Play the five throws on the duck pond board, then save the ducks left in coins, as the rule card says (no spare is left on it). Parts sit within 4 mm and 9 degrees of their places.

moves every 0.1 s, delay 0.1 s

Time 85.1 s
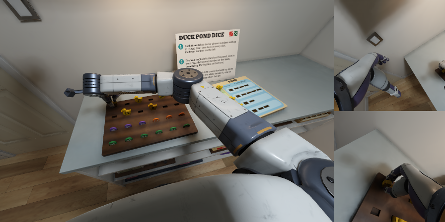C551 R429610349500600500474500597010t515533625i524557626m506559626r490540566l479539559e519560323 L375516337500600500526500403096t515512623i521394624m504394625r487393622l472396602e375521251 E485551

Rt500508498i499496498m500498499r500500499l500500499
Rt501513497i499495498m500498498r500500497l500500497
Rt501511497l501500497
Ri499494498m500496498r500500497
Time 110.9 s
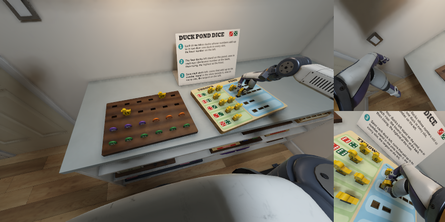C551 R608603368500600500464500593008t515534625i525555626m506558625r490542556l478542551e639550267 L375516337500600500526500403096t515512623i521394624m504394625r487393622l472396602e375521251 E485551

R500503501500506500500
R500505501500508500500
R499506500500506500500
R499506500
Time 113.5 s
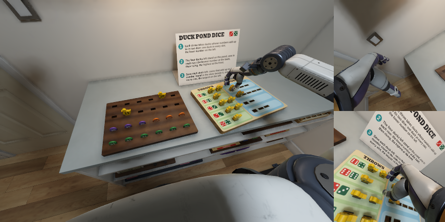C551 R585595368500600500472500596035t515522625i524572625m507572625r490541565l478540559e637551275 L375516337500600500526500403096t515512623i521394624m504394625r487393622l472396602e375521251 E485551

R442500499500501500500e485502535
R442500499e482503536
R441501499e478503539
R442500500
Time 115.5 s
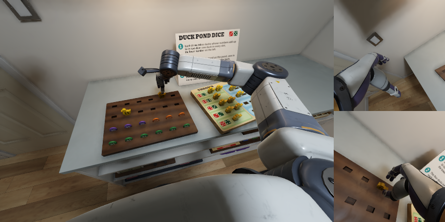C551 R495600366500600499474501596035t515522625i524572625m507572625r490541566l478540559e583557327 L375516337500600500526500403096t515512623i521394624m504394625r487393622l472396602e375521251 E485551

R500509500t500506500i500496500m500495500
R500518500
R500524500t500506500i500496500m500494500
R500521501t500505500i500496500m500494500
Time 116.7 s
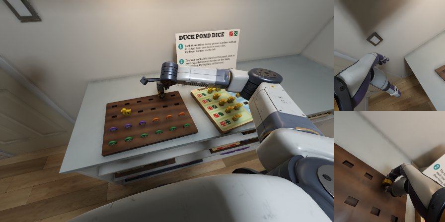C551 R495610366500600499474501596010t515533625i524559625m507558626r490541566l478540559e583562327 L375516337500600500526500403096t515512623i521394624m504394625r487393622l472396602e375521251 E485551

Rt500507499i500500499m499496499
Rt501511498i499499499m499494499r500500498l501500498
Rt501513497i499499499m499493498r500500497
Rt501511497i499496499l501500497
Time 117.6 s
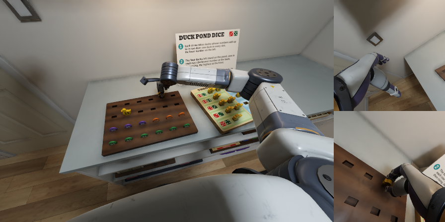C551 R495610366500600499474501596008t515535625i524559625m506557626r490540561l479540555e584562327 L375516337500600500526500403096t515512623i521394624m504394625r487393622l472396602e375521251 E485551

R502472499r500501497l500501498e501487501
R513465499e512483497
R528465497500499500500
R542473496m500494497r500501498l500501498
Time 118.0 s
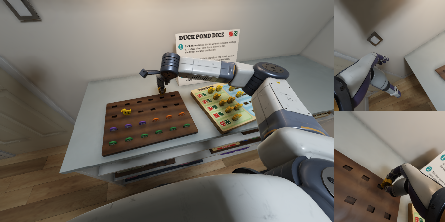C551 R497600366500600500474501596008t515535625i524559625m506557626r490541558l478541553e585556327 L375516337500600500526500403096t515512623i521394624m504394625r487393622l472396602e375521251 E485551

R551486494500498500500
R554495494
R556499494r499502499
R555500494500499500500
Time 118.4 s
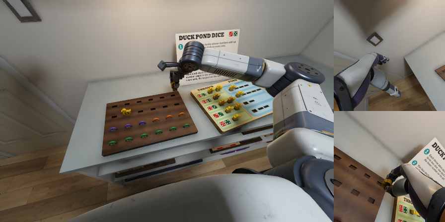C551 R516592364500600500472500596008t515535625i524559625m506557626r490542556l478541551e603554318 L375516337500600500526500403096t515512623i521394624m504394625r487393622l472396602e375521251 E485551

R556500494500498500500
R555500494e539495459
R556500494499499500500e537494456
R555500494499498500500e532496455
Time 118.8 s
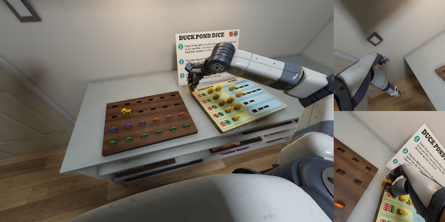C551 R538592362500600500470500595008t515535625i524559625m506557626r490543556l478542551e621553302 L375516337500600500526500403096t515512623i521394624m504394625r487393622l472396602e375521251 E485551

R556501494e529497454
R555500494500499500500
R555500494500499500500
R556500494500498499500
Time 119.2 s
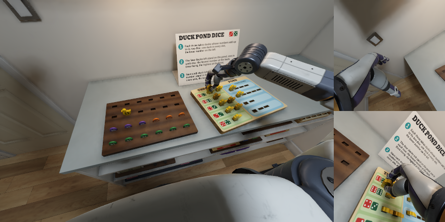C551 R561592360500600500468500595008t515535625i524559625m506557626r490543556l478542551e633551284 L375516337500600500526500403096t515512623i521394624m504394625r487393622l472396602e375521251 E485551

R556500493
R556500493500499500500
R555500494500499500500
R556501494500499500500e507499468
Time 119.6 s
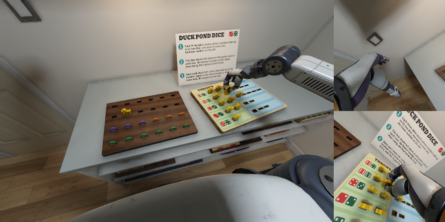C551 R583592357500600500466500594008t515535625i524559625m506557626r490543556l478542551e639549267 L375516337500600500526500403096t515512623i521394624m504394625r487393622l472396602e375521251 E485551

R555503494500498500500
R550509495
R543517496
R528523497
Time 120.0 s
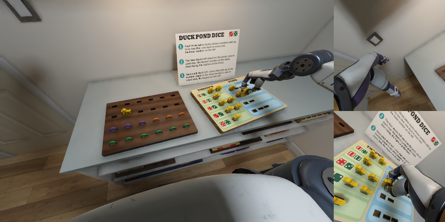C551 R605594355500600500464500593008t515535625i524559625m506557626r490543556l478542551e641549255 L375516337500600500526500403096t515512623i521394624m504394625r487393622l472396602e375521251 E485551

R513524498500499499500
R503519499
R500510500500500500500
Rt499509497i499495498
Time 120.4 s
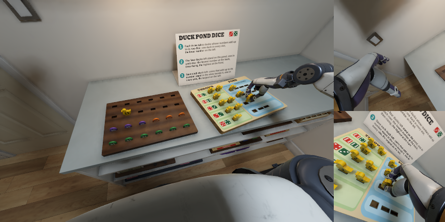C551 R613603354500600500463500593008t515535625i524559625m506557626r490543556l478542551e641548253 L375516337500600500526500403096t515512623i521394624m504394625r487393622l472396602e375521251 E485551

R500501500
hold
hold
hold
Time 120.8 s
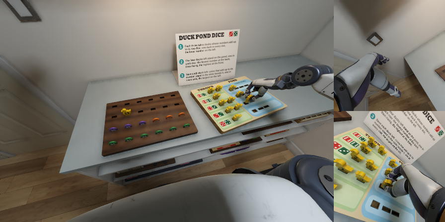C551 R613603354500600500463500593008t515534625i523558625m506557626r490543556l478542551e641548253 L375516337500600500526500403096t515512623i521394624m504394625r487393622l472396602e375521251 E485551

R500501500500499500500
R500503500500497500500
R500506501500495500500
R500507501
R500506500
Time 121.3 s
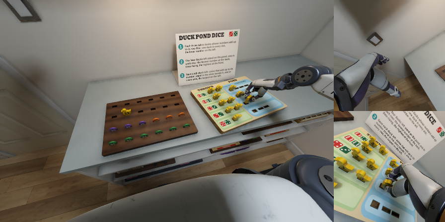C551 R613605354500600500460500592008t515534625i523558625m506557626r490543556l478542551e641548253 L375516337500600500526500403096t515512623i521394624m504394625r487393622l472396602e375521251 E485551

R500505499
R500506499
R500506500
R500506500
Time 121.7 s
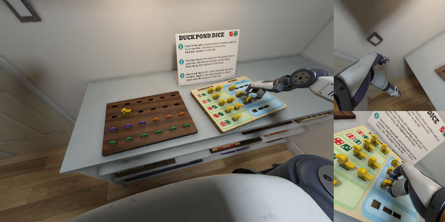C551 R613607354500600500459500591008t515534625i523558625m506557626r490543556l478542551e641548254 L375516337500600500526500403096t515512623i521394624m504394625r487393622l472396602e375521251 E485551

R500505500
hold
hold
Rt500508498i500498499m500496499
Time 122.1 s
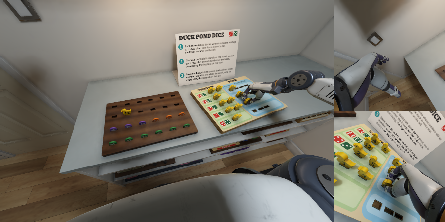C551 R613609354500600500459500591008t515534625i523558625m506557626r490543556l478542551e641548254 L375516337500600500526500403096t515512623i521394624m504394625r487393622l472396602e375521251 E485551

R500499501t500503500i500499500m500499500
Rt500499500i500501500m500501500
R500497500t500497500i500503500m500503500
R500492500t500495499i500505499m500505499
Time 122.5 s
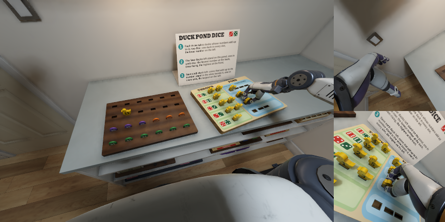C551 R613609354500600500459500591009t515534625i524558625m506558626r490543556l478542551e641548254 L375516337500600500526500403096t515512623i521394624m504394625r487393622l472396602e375521251 E485551

R499485500t500486499i500514500m500515499r500498504l500499504
R495477499t500489499i500511500m500513499r500499503l500499503
R488471499t500493500i500508501m500509500r500498507l501498506
R470476497r500499504l501500503
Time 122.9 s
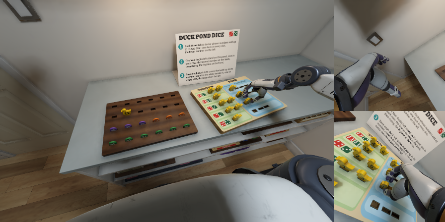C551 R612603354500600500459500591032t515523624i524570625m506570625r490542558l478541553e641548253 L375516337500600500526500403096t515512623i521394624m504394625r487393622l472396602e375521251 E485551

R452484495500501500500r500500504l500500503
R442493494r500500502l500500502e500505513
R441497494500502500500r500500502
R441499494r500500502
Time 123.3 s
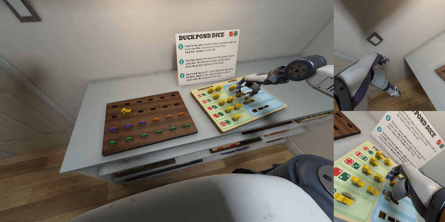C551 R596596352500600500460500592036t515521624i524572625m506572625r490541563l478540557e641548256 L375516337500600500526500403096t515512623i521394624m504394625r487393622l472396602e375521251 E485551

R441500493500502500500r500500502l501500501
R440501493
R440500494500501501500r500499501
R440500495500501501500l500499501
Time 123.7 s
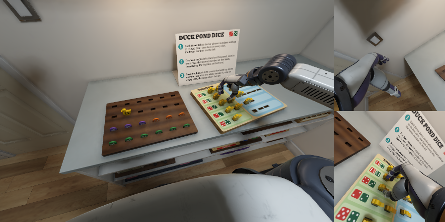C551 R572596349501600500462500593036t515521624i524572625m506572625r490541565l479540559e639550267 L375516337500600500526500403096t515512623i521394624m504394625r487393622l472396602e375521251 E485551

R441500496500502500500
R441500495
R440500494499502500500e471504555
R441500494
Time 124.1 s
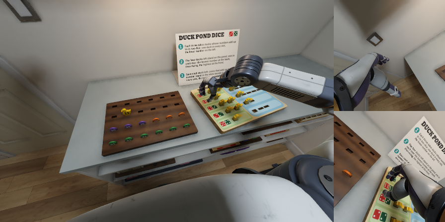C551 R548596347500600500464500593036t515521624i524572625m506572625r490540566l478539560e631553287 L375516337500600500526500403096t515512623i521394624m504394625r487393622l472396602e375521251 E485551

R441500493500501500500
R441501492500501500500
R441500492500502501500
R441500492e443501543
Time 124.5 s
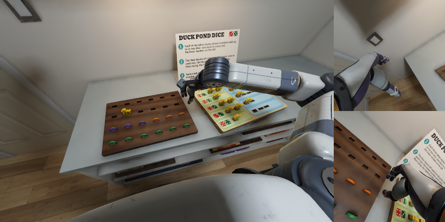C551 R524596344501600500466500594036t515521624i524572625m506572625r490540566l478539560e615554309 L375516337500600500526500403096t515512623i521394624m504394625r487393622l472396602e375521251 E485551

R441500492500501500500e442500538
R441500492500501500500e438500533
R441500493500502500500e438500528
R442500493e437500521
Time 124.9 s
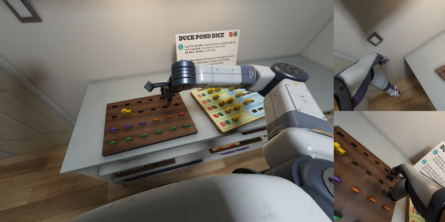C551 R500596341500600499468501595036t515521624i524572625m506572625r490540566l478539560e591556324 L376517337500600500526500403096t515512623i521394624m504394625r487393622l472396602e375521251 E485551

R441499493501501500500e435500516
R441500493501501500500e438499511
R441502493500502500500e436501506
R444500494e441500501
